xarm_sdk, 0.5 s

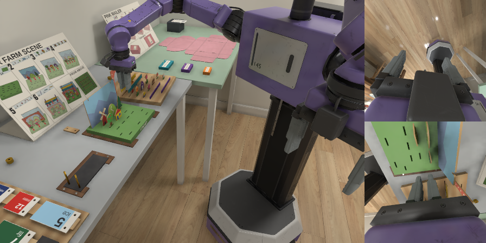R 505 -400 118, 0 0 -100, 64 -77 0, 16. L 459 365 306, 0 0 -100, 0 -100 0, 94. Base. Camera 800 476 595, -44 -67 -59, -84 55 0
right.set_servo_cartesian([505.3, -400.2, 118.1, 179.8, -0.2, 39.9])
right.set_gripper_position(143)
left.set_servo_cartesian([459.3, 365.0, 306.5, 180.0, 0.0, 0.0])
left.set_gripper_position(850)
base.move(0.0, 0.0, 0.0)

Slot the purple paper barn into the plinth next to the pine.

right.set_servo_cartesian([402.3, -493.2, 97.5, 180.2, 0.0, 43.1])
left.set_servo_cartesian([459.6, 365.4, 306.1, 180.0, 0.0, 0.0])
base.move(0.1, 0.0, 0.0)
